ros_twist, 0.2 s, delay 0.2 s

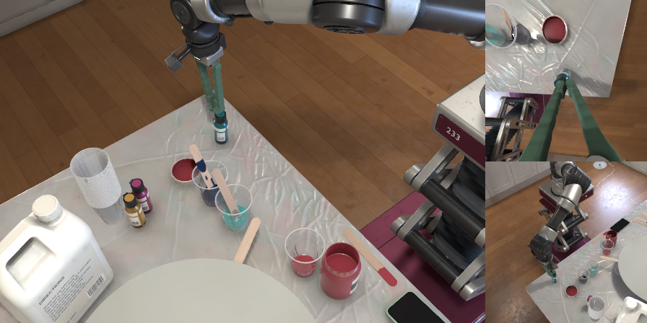R 471 -441 113, -1 7 -100, 23 -97 -7, 0. Camera 878 322 1003, -32 -53 -79, -81 58 -6

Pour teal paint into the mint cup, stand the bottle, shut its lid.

twist: {linear: {x: 0.000, y: 0.000, z: 0.123}, angular: {x: 0.00, y: 0.01, z: 0.00}}
gripper: {position: 0.030}
